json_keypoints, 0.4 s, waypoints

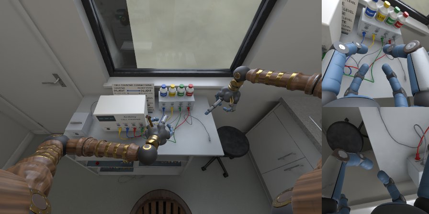R 695 -431 1045, 0 2 -100, 88 47 1, 22, tips 0 -21 163, 146 0 157, 0 21 163, -143 0 161. L 539 -11 1084, 85 -23 -48, 37 -39 84, 56, tips 0 38 179, 37 0 179, 0 -38 179, -38 0 179. Base. Head 0 50. Camera 114 -2 1747, 64 0 -77, 0 -100 0
{"right": {"points": [694.9, -433.1, 1164.8, 676.8, -440.8, 1044.6, 713.6, -421.3, 1045.0], "thumb": [0.0, -20.7, 162.6], "index": [146.1, 0.0, 157.5], "middle": [0.0, 20.5, 162.5], "ring": [-142.5, 0.0, 160.7]}, "left": {"points": [437.2, 16.1, 1141.0, 553.2, -25.7, 1115.6, 525.0, 3.9, 1051.6], "thumb": [0.0, 37.7, 178.8], "index": [37.3, -0.1, 178.6], "middle": [0.2, -37.8, 178.6], "ring": [-38.0, 0.4, 178.6]}, "base": [0.0, 0.0, 0.000], "head": [0.001, 0.874]}

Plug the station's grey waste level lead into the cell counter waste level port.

{"right": {"points": [657.3, -468.4, 1128.6, 644.6, -484.8, 1008.6, 669.2, -450.7, 1008.7], "thumb": [0.0, -20.4, 162.3], "index": [146.0, 0.0, 157.1], "middle": [0.0, 20.8, 162.7], "ring": [-147.0, 0.0, 156.2]}, "left": {"points": [437.1, 16.3, 1140.8, 553.2, -25.6, 1115.6, 524.7, 4.2, 1051.1], "thumb": [0.0, 37.8, 178.8], "index": [37.8, -0.1, 178.3], "middle": [0.2, -39.1, 178.2], "ring": [-38.7, 0.3, 178.9]}, "base": [-0.1, 0.1, 0.000]}
